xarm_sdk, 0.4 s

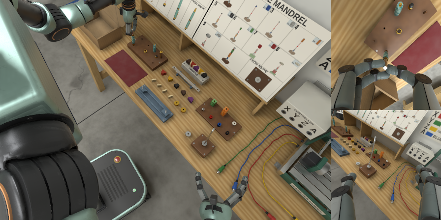R 408 -351 194, 75 55 -36, 66 -65 39, 126, tips 0 -75 146, 12 74 147, -12 74 147. L 503 429 113, -1 4 -100, -67 -74 -2, 0, tips 0 8 131, 12 -10 132, -12 1 128. Base. Camera 170 -336 927, 27 35 -90, 84 -54 4
right.set_servo_cartesian([408.4, -350.8, 194.2, 133.3, -58.0, 87.4])
right.set_gripper_position(850)
right.move_thumb(0.0, -74.9, 145.6)
right.move_index(11.5, 73.6, 146.7)
right.move_middle(-11.5, 73.6, 146.7)
left.set_servo_cartesian([503.2, 429.5, 112.6, -178.7, 1.7, -41.9])
left.set_gripper_position(0)
left.move_thumb(0.0, 8.4, 130.9)
left.move_index(11.5, -10.3, 131.8)
left.move_middle(-11.5, 0.6, 128.1)
base.move(0.0, 0.0, 0.0)

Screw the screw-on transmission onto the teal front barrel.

right.set_servo_cartesian([408.3, -350.8, 194.2, 133.2, -58.0, 87.5])
left.set_servo_cartesian([504.4, 429.9, 106.2, -179.1, 2.0, -51.9])
left.move_thumb(0.0, -3.5, 124.3)
left.move_index(11.5, 9.7, 116.0)
left.move_middle(-11.5, 6.1, 123.4)
base.move(-0.2, 0.2, 0.0)
